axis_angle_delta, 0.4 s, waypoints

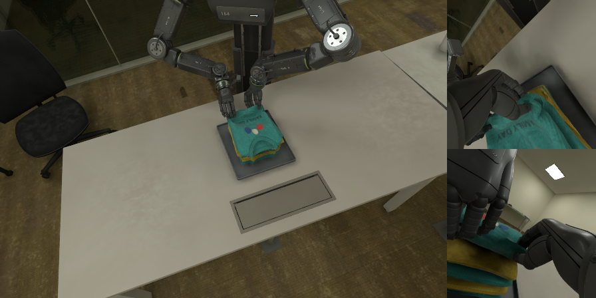R 386 20 124, 46 33 -83, 78 29 55, 11, tips 11 28 104, 18 50 106, 4 53 106, -11 53 103, -25 54 93. L 322 114 124, 44 25 -86, 59 65 49, 10, tips 13 -28 104, 19 -50 106, 3 -52 106, -11 -53 103, -26 -54 93. Base. Camera 1099 268 997, -50 -23 -83, -28 96 -10

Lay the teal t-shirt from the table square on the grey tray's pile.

right position: -0.4 -0.3 -0.1; gripper: 3.8; thumb: 0.2 -1.5 0.0; index: 0.0 1.4 -0.1; middle: 0.0 1.2 -0.2; ring: 0.1 1.2 -0.1; little: 0.3 1.2 -0.1
left position: -0.4 -0.2 0.0; gripper: 3.8; thumb: 0.0 1.4 0.1; index: -0.1 -1.5 -0.1; middle: 0.0 -1.2 0.0; ring: 0.0 -1.2 0.0; little: 0.2 -1.2 -0.2
